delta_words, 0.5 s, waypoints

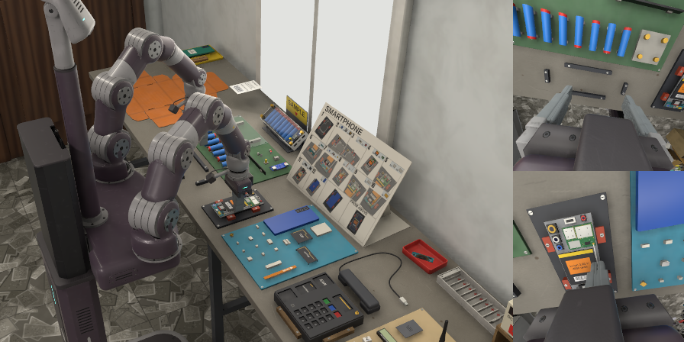R -54 1323 1681, 0 100 0, 48 0 -88, 0. L -200 1220 1952, 0 100 0, 46 0 -89, 94. Base. Camera 1354, 0 58 82, 100 0 0

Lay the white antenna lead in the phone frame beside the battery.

R down 2 near 1 tipaway 0 open 16 L right 0 tipaway 0 B500500500
